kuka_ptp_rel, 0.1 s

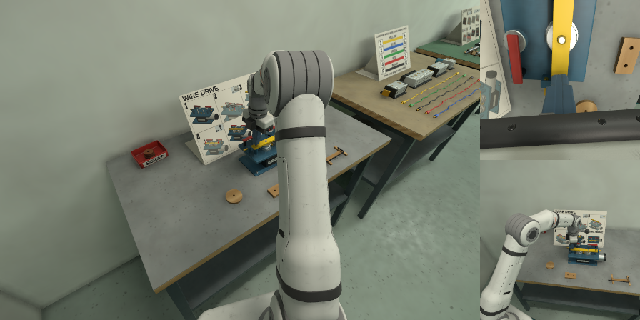R joints 9 36 85 0 58 -128, 654 -98 148, 1 0 -100, -88 -47 0, 0. Torso joints 480. Base. Camera 3 130 696, 71 -18 -69, -24 -97 0

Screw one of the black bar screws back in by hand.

; hold
